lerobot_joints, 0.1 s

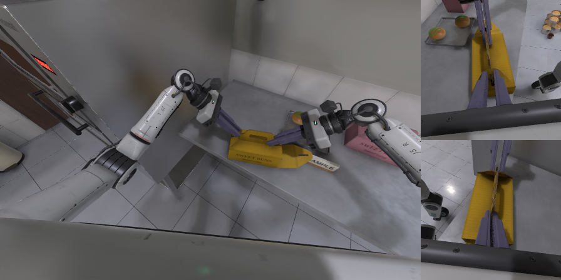R joints 35 54 -35 95 -79 74 -61, 479 -197 92, 10 70 -70, 99 -14 0, 4. L joints 46 7 -33 78 -109 90 -55, 498 -64 117, -10 -71 -69, -99 14 0, 14. Torso joints 384. Base. Camera 143 7 524, 60 5 -80, 8 -100 0
{"right_j1.pos": 35.5, "right_j2.pos": 54.0, "right_j3.pos": -35.1, "right_j4.pos": 95.0, "right_j5.pos": -79.4, "right_j6.pos": 73.8, "right_j7.pos": -60.9, "right_grip.pos": 3, "left_j1.pos": 46.3, "left_j2.pos": 6.8, "left_j3.pos": -32.8, "left_j4.pos": 78.4, "left_j5.pos": -109.0, "left_j6.pos": 90.2, "left_j7.pos": -55.2, "left_grip.pos": 11, "t1.pos": 383.8, "forward.pos": 0.0, "left.pos": 0.0, "turn_left.pos": 0.0}

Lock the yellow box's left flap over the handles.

{"right_j1.pos": 35.5, "right_j2.pos": 53.8, "right_j3.pos": -35.3, "right_j4.pos": 94.5, "right_j5.pos": -79.5, "right_j6.pos": 74.1, "right_j7.pos": -61.2, "right_grip.pos": 0, "left_j1.pos": 46.1, "left_j2.pos": 6.3, "left_j3.pos": -33.4, "left_j4.pos": 77.9, "left_j5.pos": -109.5, "left_j6.pos": 89.4, "left_j7.pos": -55.3, "left_grip.pos": 11, "t1.pos": 383.6, "forward.pos": 0.0, "left.pos": 0.0, "turn_left.pos": 0.0}
